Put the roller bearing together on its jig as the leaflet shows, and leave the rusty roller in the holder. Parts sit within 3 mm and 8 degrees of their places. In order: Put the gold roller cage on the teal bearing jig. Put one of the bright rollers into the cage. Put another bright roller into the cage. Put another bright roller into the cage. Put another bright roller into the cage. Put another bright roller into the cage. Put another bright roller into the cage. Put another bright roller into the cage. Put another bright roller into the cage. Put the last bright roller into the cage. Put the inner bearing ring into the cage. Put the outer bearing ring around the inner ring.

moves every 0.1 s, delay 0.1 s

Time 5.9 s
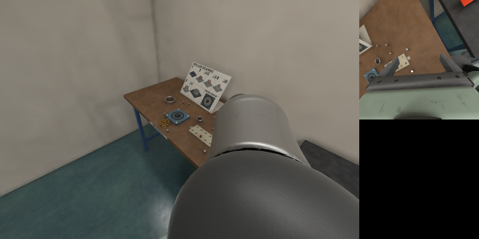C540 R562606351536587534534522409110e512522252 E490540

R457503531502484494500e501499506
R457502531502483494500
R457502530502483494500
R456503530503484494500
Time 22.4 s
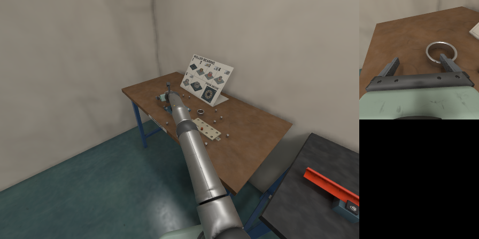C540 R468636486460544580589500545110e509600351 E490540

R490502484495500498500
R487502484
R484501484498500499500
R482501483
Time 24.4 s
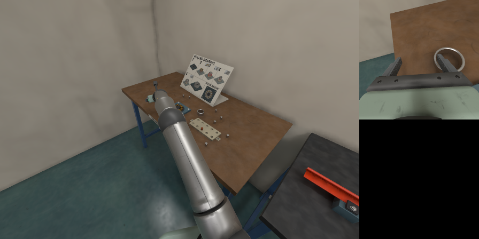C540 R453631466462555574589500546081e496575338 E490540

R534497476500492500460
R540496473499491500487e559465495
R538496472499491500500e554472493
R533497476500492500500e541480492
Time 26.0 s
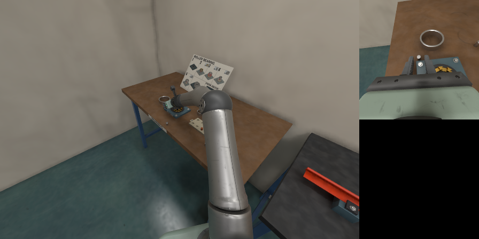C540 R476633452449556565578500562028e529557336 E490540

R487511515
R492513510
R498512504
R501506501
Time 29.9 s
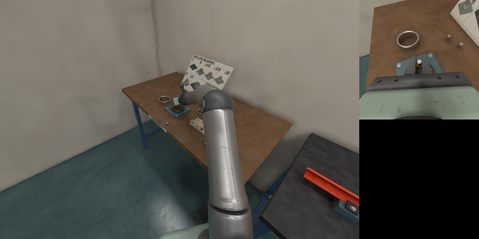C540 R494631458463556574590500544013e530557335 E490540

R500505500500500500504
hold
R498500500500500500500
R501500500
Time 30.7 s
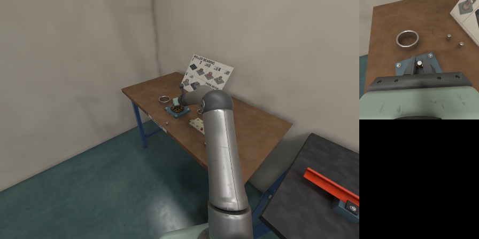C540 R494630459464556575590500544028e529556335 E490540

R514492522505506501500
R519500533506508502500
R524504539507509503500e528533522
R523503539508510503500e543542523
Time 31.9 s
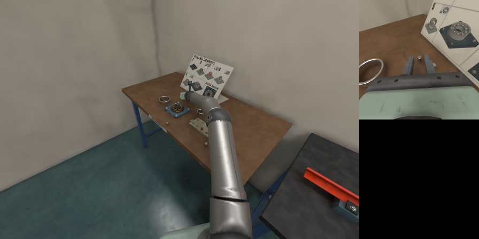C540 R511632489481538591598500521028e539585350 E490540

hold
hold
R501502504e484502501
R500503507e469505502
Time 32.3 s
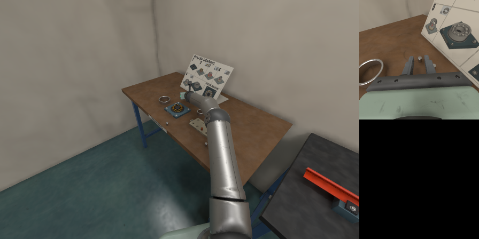C540 R511632489481537591598500521028e536585351 E490540

R496502507e472508502
R499501508e480513502
R501506514e482531507
R498510519
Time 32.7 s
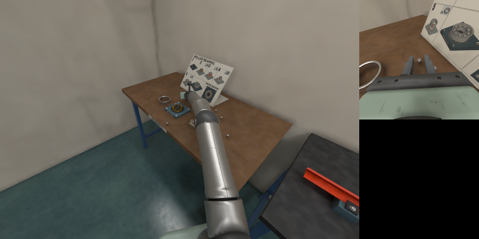C540 R510633492481537591598500521028e528589351 E490540

R494513513
R494514505500500501500
R499508502
hold
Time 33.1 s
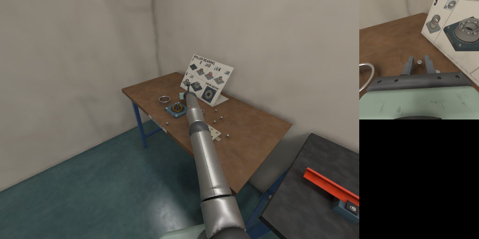C540 R509638498480537591598500521028e524607354 E490540

R500499500500500500500
R501500500500500500472
hold
hold
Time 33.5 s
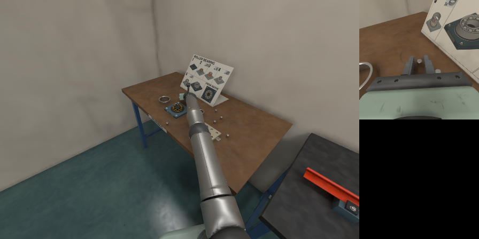C540 R509639498480537591598500521013e524608354 E490540

hold
R500499500
R500494500
R499487500
R498478497
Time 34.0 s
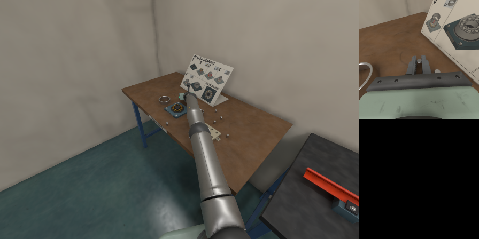C540 R509638498480537591598500521013e524607354 E490540

R498471494
R497475487500501500500
R494488479500502500500
R491499475499502500500
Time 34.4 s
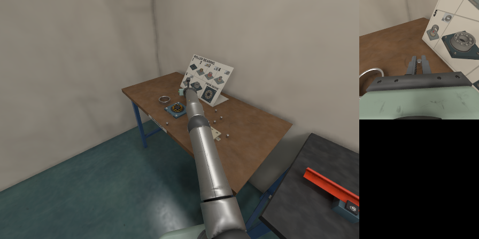C540 R508627494481537591598500520013e523586350 E490540

R492504479498501500500e532471492
R492500485499500499500e537486496
R493496488e531492497
R494497488500500500500e522493497
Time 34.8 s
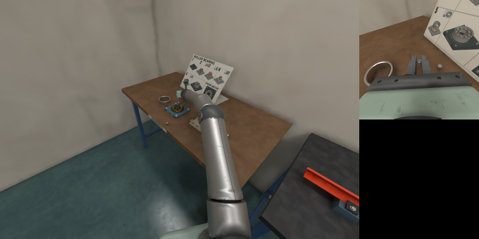C540 R504627485483538591598500518013e536578348 E490540

R495499489e517495497
R496499489e513494496
R496500489501501501500e510494496
R493500482500502500500e512490494
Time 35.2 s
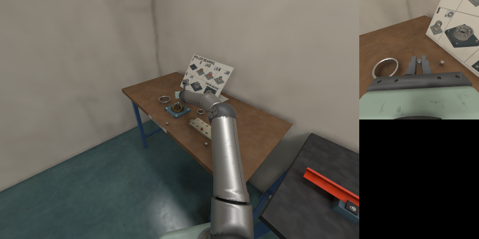C540 R502626481484538591598500518013e542576346 E490540

R487500468500502500500e516483490
R483499458500502500500e515478486
R482500456500503500500
R484501460500503500500
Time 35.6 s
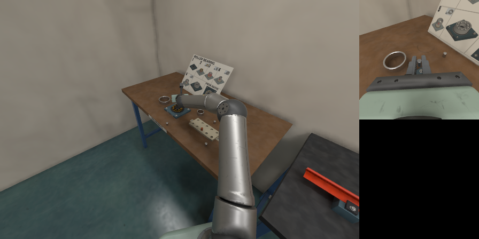C540 R496626465487537592599500514013e549566341 E490540

R487502467
R491504479499502500500
R495507493
R497508501
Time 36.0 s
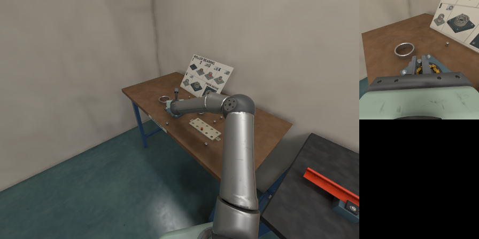C540 R491627453490537592599500511013e548562338 E490540

R499506503
R499503502
hold
hold
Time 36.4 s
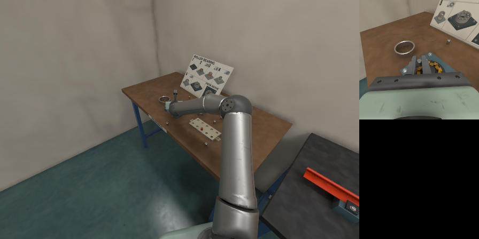C540 R490629454490538592599500511013e548564339 E490540

hold
R500505501
R500509502
R500511502
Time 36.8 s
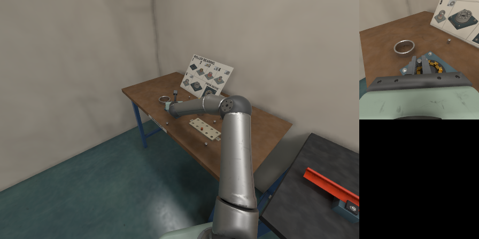C540 R490631454490538592599500511013e548564339 E490540

R500510500500500500510
R500506500500500500504
R500501500
R500493500
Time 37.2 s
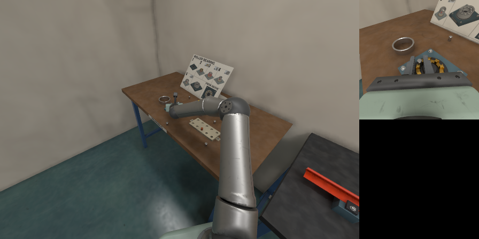C540 R490634454490538592599500510017e548567341 E490540

R500486499500500500511e502493495
R499484493
R498486486498500500500
R495491473496500499500
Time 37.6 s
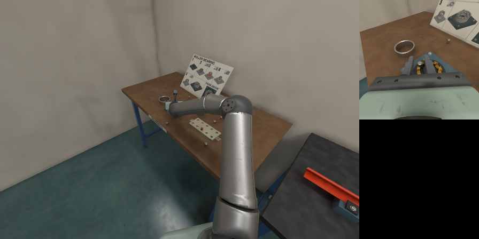C540 R490627451490539592599500510028e548561337 E490540

R494499461495500499500
R493502455494500500500
R494503453493501500500e499476480
R493503452493501499500e498477479
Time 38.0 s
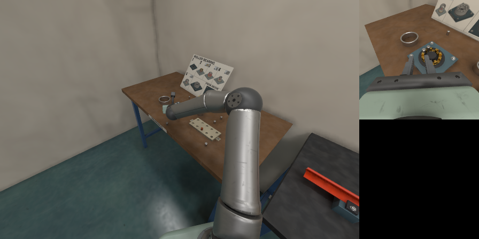C540 R487628432491546588599501510028e548550329 E490540

R492503451493500499500e496477478
R493503452493500499500e494478477
R494503454493501499500e493480477
R494503461494501499500
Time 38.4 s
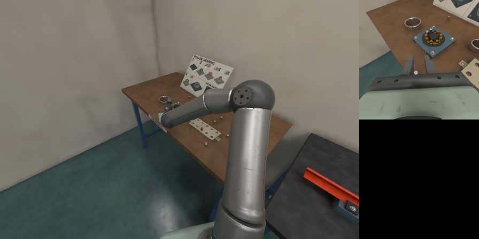C540 R484629410492555583600500510028e546541319 E490540

R495504472496500500500
R497507486497500500500
R498509497
R498508501
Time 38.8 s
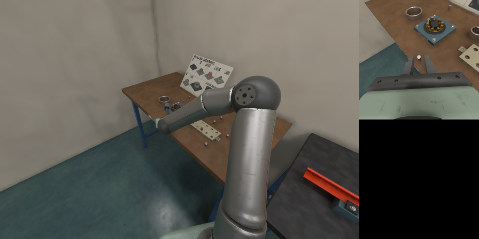C540 R483631403492559581600500510028e544538315 E490540

R500504502
R500501501
hold
hold
R500502506
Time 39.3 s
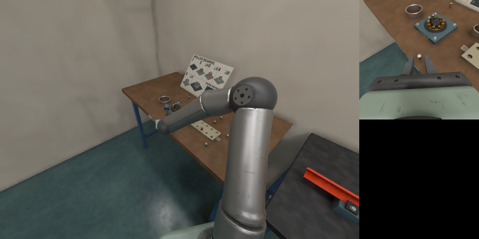C540 R482632403492559580600500510028e544539317 E490540

R499505513
R498509517
R497511517
R499513512
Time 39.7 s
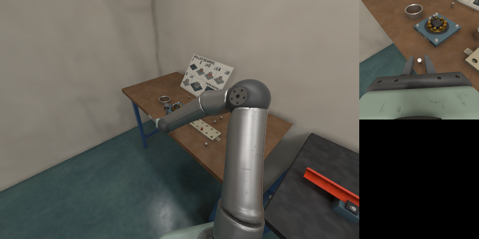C540 R482635409492559580600500510028e544543321 E490540

R499511504
R500507500
hold
hold
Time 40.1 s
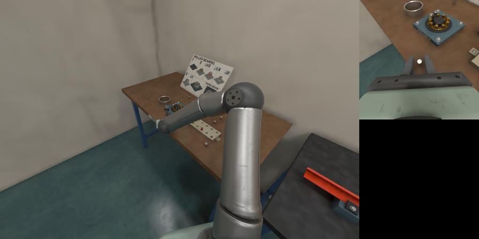C540 R481639411492559580600500510028e544546326 E490540

R500500500500500500472
hold
hold
hold
R500498500
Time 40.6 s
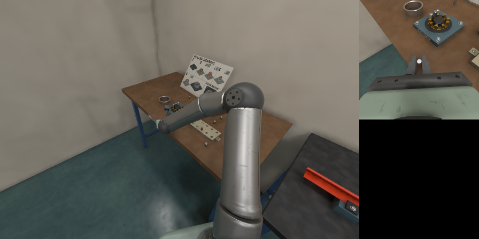C540 R481639411492559580600500510013e544547326 E490540

R500492500e501497497
R500484501e501492492
R502475503e499487485
R505470507500501500500e499485483
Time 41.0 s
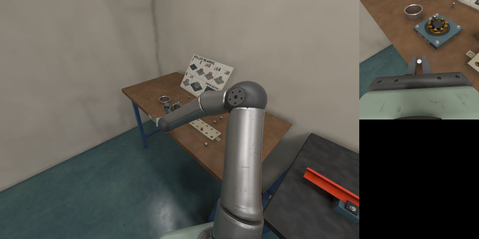C540 R482635411492559580600500510013e544545324 E490540

R513477518e503493492
R519489529500502500500e506503503
R524497537500502500500e508511510
R526499541501502500500
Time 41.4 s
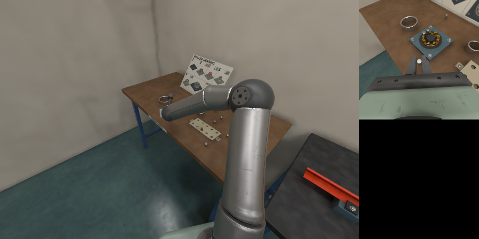C540 R489626424495559580600500507013e546543322 E490540

R529500543501503500500
R528500542500502500500
R525500538500502500500
R522501533
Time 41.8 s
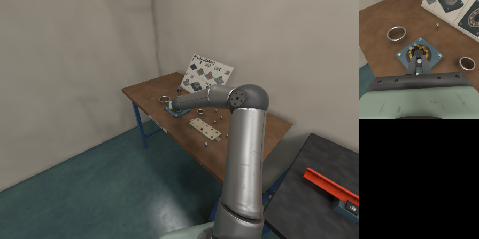C540 R502626442497559581600500503013e549550328 E490540

R513505523500501500500e505515513
R505509513500501500500
R501507506
R499503502
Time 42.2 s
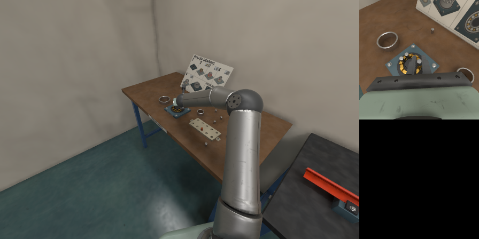C540 R505629449499559581600500502013e550555333 E490540

R500502501
hold
hold
hold
R499504500
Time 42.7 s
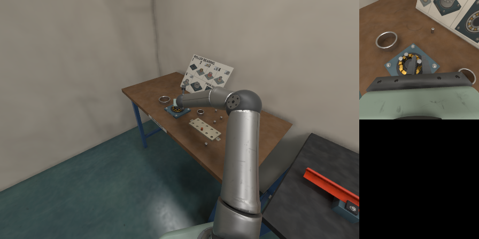C540 R505630450499559581600500502013e550556333 E490540

R499508500501500500500
R500510500
R500509500500500500510
R500505500500500500504
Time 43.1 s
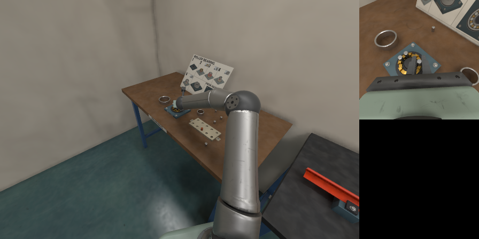C540 R505633450499558581600500502013e550558335 E490540

hold
hold
R500499500
R500492500
